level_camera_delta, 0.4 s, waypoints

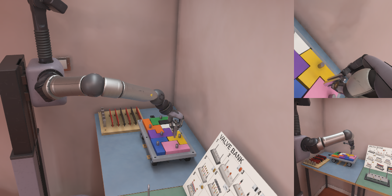R 138 705 1173, 0 100 0, 98 0 21, 4, tips 13 27 104, 13 49 105, 5 38 53, -8 36 47. Base. Camera 873, 0 42 91, 100 -1 0

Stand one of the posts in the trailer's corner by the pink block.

R579524446500500499496t501513496i502488495m500500500r500500500 B500500500
